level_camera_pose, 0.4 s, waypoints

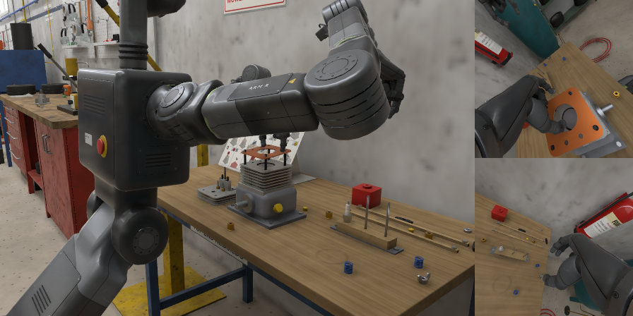R 299 118 870, -1 100 0, 93 1 37, 51, tips 15 14 124, 23 80 126, 6 79 125, -10 41 66, -21 39 60. L 102 252 1149, -3 100 -2, -59 0 81, 45, tips 15 -6 123, 15 -89 124, 6 -43 74, -10 -41 66, -22 -39 59. Base. Camera 1233, 0 24 97, 100 1 0
R575530467499600500593501537051t500500500i500500500m500500500r500500500l500500500 L526563537497600498441500581045t500500500i500500500m500500500r500500500l500500500 B500500500

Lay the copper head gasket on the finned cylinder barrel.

R575529467500600500593500537051 L521562542500600500440500580047t500502500i500501500l501500499
